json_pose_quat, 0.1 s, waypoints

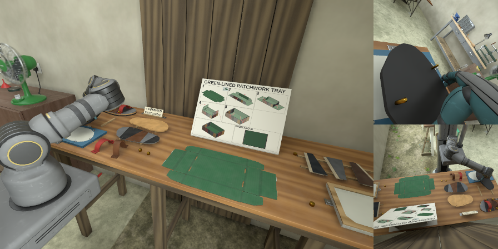R 463 270 61, 8 3 -100, -35 94 0, 81, tips 13 -22 97, 18 101 97, 3 97 101. Base. Camera -169 -533 486, 84 31 -45, 36 -93 3
{"arm": {"position": [0.463, 0.270, 0.061], "rotation": [0.043, -0.179, 0.983, 0.010], "gripper": 0.081, "thumb": [0.013, -0.022, 0.097], "index": [0.018, 0.101, 0.097], "middle": [0.003, 0.097, 0.101]}, "base": [0.000, 0.000, 0.000]}

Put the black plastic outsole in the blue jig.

{"arm": {"position": [0.441, 0.271, 0.062], "rotation": [0.037, -0.363, 0.931, 0.015], "thumb": [0.012, -0.007, 0.103], "index": [0.017, 0.086, 0.103], "middle": [0.004, 0.090, 0.102]}, "base": [0.001, 0.000, 0.001]}
